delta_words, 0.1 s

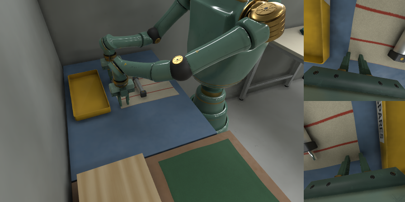R -226 661 939, 1 100 -2, -94 0 -34, 27. L -144 665 722, 1 100 0, 94 -1 35, 25. Base. Camera 683, 0 67 74, 100 1 0

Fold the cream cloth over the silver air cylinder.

R left 1 down 9 away 1 tipaway 0 L down 10 tipaway 0 B500500500
